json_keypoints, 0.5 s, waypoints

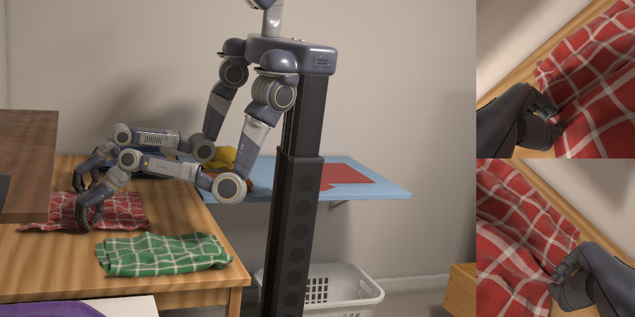R 582 -185 834, 1 0 -100, 100 2 1, 0, tips 14 41 122, 17 55 125, 4 55 124, -13 51 122, -28 53 109. L 577 95 835, 1 0 -100, -100 -2 -1, 0, tips 16 -43 122, 19 -56 125, 4 -51 124, -13 -50 122, -27 -52 109. Base. Camera 626 1622 1493, -30 -92 -27, -96 28 9
{"right": {"points": [581.1, -185.3, 954.4, 571.7, -185.6, 834.3, 591.7, -185.1, 834.4], "thumb": [13.8, 41.4, 121.6], "index": [16.8, 55.1, 124.5], "middle": [3.8, 55.0, 123.9], "ring": [-12.5, 50.9, 121.9], "little": [-28.0, 52.8, 109.1]}, "left": {"points": [575.9, 95.9, 955.2, 567.0, 95.3, 835.1, 587.0, 95.7, 835.3], "thumb": [16.2, -42.6, 122.3], "index": [18.7, -56.1, 125.3], "middle": [3.6, -51.2, 123.7], "ring": [-12.6, -50.4, 122.0], "little": [-27.2, -51.9, 109.1]}, "base": [0.0, 0.0, 0.000]}

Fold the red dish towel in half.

{"right": {"points": [580.3, -185.2, 951.6, 571.2, -186.2, 831.5, 591.2, -185.8, 831.7], "thumb": [18.7, 67.3, 109.8], "index": [20.0, 36.0, 117.0], "middle": [4.8, 47.0, 120.9], "ring": [-12.5, 49.9, 121.9], "little": [-28.0, 51.6, 109.1]}, "left": {"points": [575.7, 96.6, 952.3, 566.5, 96.3, 832.3, 586.5, 96.7, 832.4], "thumb": [19.2, -69.6, 108.3], "index": [20.0, -35.9, 117.4], "middle": [4.5, -44.7, 120.6], "ring": [-12.6, -48.4, 122.0], "little": [-27.4, -50.3, 109.2]}, "base": [0.2, 0.1, 0.000]}
